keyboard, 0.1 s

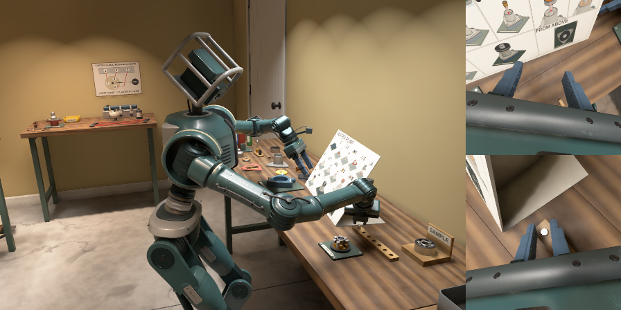R 433 632 1214, 17 81 57, 96 0 -30, 22. L 288 511 1447, 48 84 -25, -47 1 -88, 63. Base. Camera 676, -1 29 96, 100 3 0

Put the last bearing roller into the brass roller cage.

R> f1
